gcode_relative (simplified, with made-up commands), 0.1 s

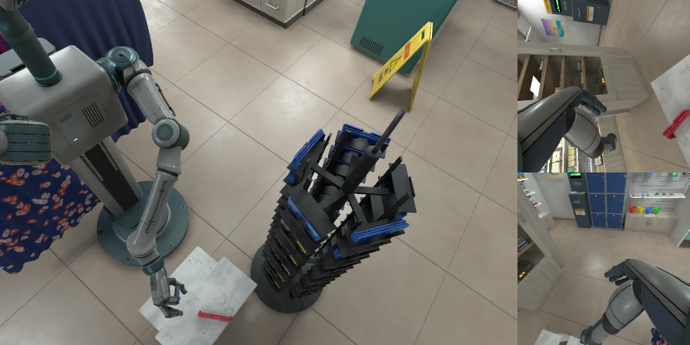R 271 -488 1275, 59 19 -79, -1 -97 -25, 93, tips 15 -10 122, 21 103 119, 4 105 123, -13 105 119, -28 101 98. L 660 -155 798, 64 34 -69, -52 85 -6, 47, tips 15 -24 122, 21 -84 123, 4 -88 123, -8 -25 77, -19 -28 73. Camera 878 -146 1857, -28 42 -87, 76 65 7

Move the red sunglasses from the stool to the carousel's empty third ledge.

T1 G91 G1 X0.0 Y0.1 Z-0.9
T2 G91 G1 X0.1 Y-0.4 Z-1.1 A0.0 B0.0 C0.0 S46.7
